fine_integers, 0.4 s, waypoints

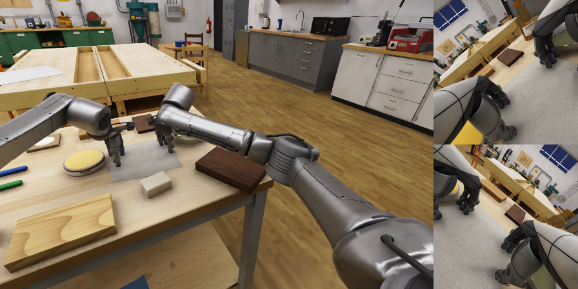R 822 -194 25, 2 0 -100, 100 9 2, 43, tips 14 21 134, 25 80 136, 7 80 136, -11 81 131. L 836 -32 16, 2 0 -100, -99 16 -2, 45, tips 14 -20 134, 24 -81 136, 6 -81 135, -11 -82 131. Camera 136 -42 448, 75 -39 -52, -46 -89 0
82186,-19433,2501,21038,23132,269,4305,1372,2112,13429,2512,8044,13553,697,8030,13574,-1123,8119,13113,83572,-3174,1639,-20267,23854,-240,4466,1353,-1989,13411,2439,-8069,13588,631,-8080,13537,-1118,-8160,13112

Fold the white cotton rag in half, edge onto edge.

82190,-19434,1266,21046,23141,268,4308,1377,2080,13491,2568,8000,13623,694,8035,13570,-1120,8123,13109,83644,-3202,1230,-20259,23808,-313,4025,1459,-2426,13416,2510,-8128,13592,628,-8086,13533,-1114,-8165,13108
